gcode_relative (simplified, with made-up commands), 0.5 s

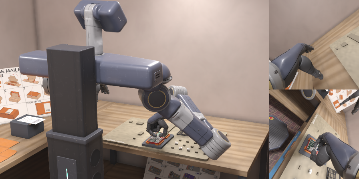R 371 -100 46, 8 -11 -99, 7 99 -11, 2, tips 17 34 106, 19 57 108, 6 43 70, -10 41 62, -22 40 56. L 467 251 161, 26 0 -97, -97 0 -26, 96, tips 15 12 123, 21 -106 124, 4 -106 125, -13 -107 122, -28 -104 102. Base. Camera -1191 -782 760, 86 44 -28, 45 -89 -2

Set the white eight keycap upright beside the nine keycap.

T1 G91 G1 X0.2 Y16.0 Z-4.6 A-0.7 B-0.3 C0.0 S0.0
